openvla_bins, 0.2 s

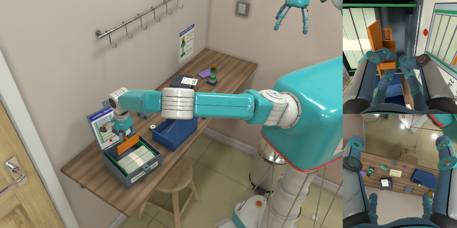R 464 -351 1113, 0 75 66, -90 30 -33, 126, tips 0 -73 123, 72 0 123, 0 72 123, -72 0 123. L -201 93 1198, -7 69 72, -100 -8 -2, 8, tips 0 7 121, 17 0 123, 0 -15 123, -8 0 123. Base. Camera 1011, 0 -75 -66

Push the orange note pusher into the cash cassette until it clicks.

128 128 128 128 128 128 255 128 128 128 128 128 128 128 128 128 128 128 128 128 132 132 124 132 129 0 128 128 128 128 128 128 128 128 128 128 128 128 128 128 128
